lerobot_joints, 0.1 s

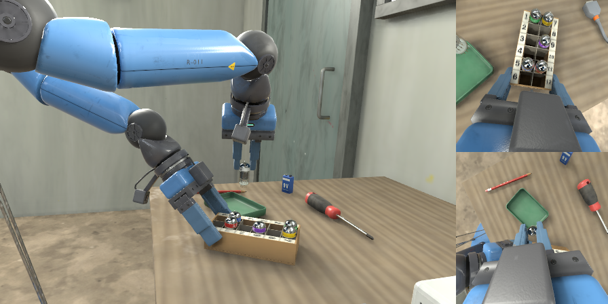R joints -5 12 83 24 -81 -61, 552 -79 130, 19 43 -88, 91 -41 0, 21. L joints -42 9 62 -1 -30 2, 475 -140 28, 50 -44 -75, -66 -75 1, 76. Torso joints 820. Camera 255 -646 286, 41 89 -21, 91 -41 3
{"right_j1.pos": -5.5, "right_j2.pos": 12.0, "right_j3.pos": 83.1, "right_j4.pos": 24.2, "right_j5.pos": -81.1, "right_j6.pos": -61.3, "right_grip.pos": 22, "left_j1.pos": -42.3, "left_j2.pos": 9.0, "left_j3.pos": 62.3, "left_j4.pos": -1.1, "left_j5.pos": -29.6, "left_j6.pos": 2.1, "left_grip.pos": 81, "t1.pos": 819.7}

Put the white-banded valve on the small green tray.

{"right_j1.pos": -9.8, "right_j2.pos": 16.1, "right_j3.pos": 74.0, "right_j4.pos": 25.2, "right_j5.pos": -77.8, "right_j6.pos": -65.8, "right_grip.pos": 17, "left_j1.pos": -42.3, "left_j2.pos": 9.1, "left_j3.pos": 62.2, "left_j4.pos": -1.0, "left_j5.pos": -29.6, "left_j6.pos": 2.0, "left_grip.pos": 75, "t1.pos": 819.7}
